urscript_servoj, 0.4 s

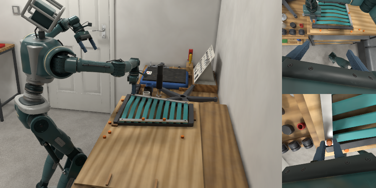R joints 83 31 -93 71 -94 82 85, 561 -199 866, 0 -1 -100, -71 -71 1, 23. L joints 109 30 -71 125 -82 72 -135, 323 -37 1160, 26 -54 -80, -86 -51 7, 110. Torso joints 381. Base. Camera -542 -1752 1641, 55 74 -38, 81 -59 3
servoj([1.4467, 0.5497, -1.6283, 1.2451, -1.6369, 1.4267, 1.4888]) # right
rq_move(202) # right
servoj([1.9051, 0.5150, -1.2425, 2.1829, -1.4282, 1.2647, -2.3641]) # left
rq_move(0) # left
set_torso([0.381])
set_base([0.000, 0.000, 0.0000])

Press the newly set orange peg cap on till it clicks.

servoj([1.4570, 0.5561, -1.6242, 1.2588, -1.6324, 1.4383, 1.4955]) # right
